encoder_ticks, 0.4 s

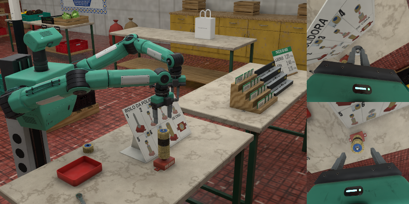R joints 113 -1 -120 47 -53 85 -115, 741 6 257, 0 1 -100, 42 91 1, 80. L joints 121 29 -125 70 -59 83 143, 716 261 267, 0 0 -100, 92 39 0, 16. Torso joints 581. Base. Camera 1284 -1365 919, -37 86 -36, 92 38 -3
3329,2035,686,2581,1444,3017,742,80,3420,2383,628,2845,1375,2992,3679,16,581,0,0,2048

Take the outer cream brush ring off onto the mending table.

3293,2045,677,2602,1422,2975,748,80,3419,2382,628,2844,1375,2992,3679,0,581,0,0,2048
